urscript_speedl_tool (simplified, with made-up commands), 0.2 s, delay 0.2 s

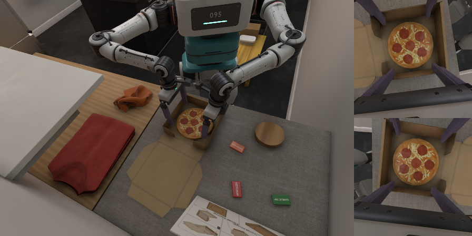R -76 714 554, 9 99 -5, -50 0 -86, 128. L 71 714 468, -10 99 5, 51 0 86, 128. Base. Camera 770, -9 81 58, 99 11 0

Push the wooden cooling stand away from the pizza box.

right: speedl(in_tool([0.003, 0.000, -0.015, 0.00, 0.00, 0.00]), a=5)
right: rq_move(1)
left: speedl(in_tool([0.002, -0.001, -0.015, 0.00, 0.00, 0.00]), a=5)
left: rq_move(0)
set_base([0.000, 0.000, 0.00])
